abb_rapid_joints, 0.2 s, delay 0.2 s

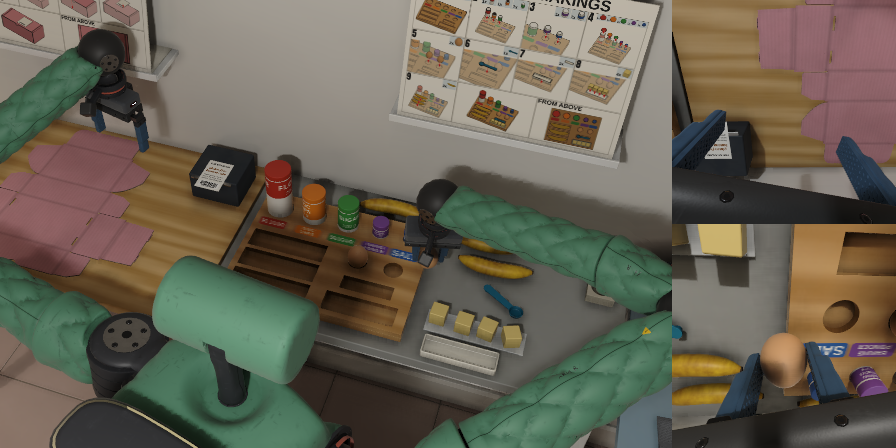R joints 117 36 -110 122 96 -67 55, 654 -35 84, 19 11 -98, -47 88 1, 43. L joints 83 95 -53 118 105 -115 27, 480 617 243, 0 0 -100, 0 100 0, 110. Torso joints 461. Camera -393 -442 1359, 58 35 -73, 52 -85 1
T_ROB_R: MoveAbsJ [116.5,36.2,-110.4,121.6,95.8,-67.4,54.7], vmax, fine, tool0;
T_ROB_R: g_MoveTo 42.6;
T_ROB_L: MoveAbsJ [82.5,94.7,-53.2,118.1,105.0,-115.2,26.9], vmax, fine, tool0;
T_ROB_L: g_MoveTo 110.0;
Set_torso [460.6];

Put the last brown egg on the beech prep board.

T_ROB_R: MoveAbsJ [116.2,29.5,-109.7,122.4,95.0,-67.1,62.1], vmax, fine, tool0;
T_ROB_R: g_MoveTo 38.9;
T_ROB_L: MoveAbsJ [82.6,94.7,-53.1,118.2,105.0,-115.3,27.0], vmax, fine, tool0;
